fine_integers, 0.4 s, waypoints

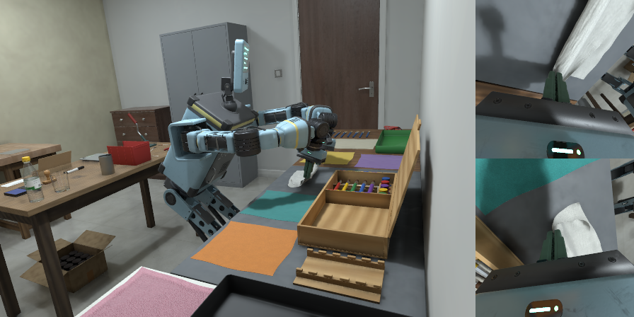R 562 -130 54, -24 -1 -97, -94 23 23, 2. L 560 83 52, -24 1 -97, -94 -25 23, 2. Base. Camera 928 -1428 495, -46 85 -25, 89 45 -9
56194,-12986,5400,18223,-23047,-2126,218,55977,8279,5163,23558,-18331,-2883,175,0,0,0

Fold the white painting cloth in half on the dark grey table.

57819,-13008,2880,17873,-22628,-2641,474,57559,8319,2739,23269,-18028,-3508,504,-12,-10,0
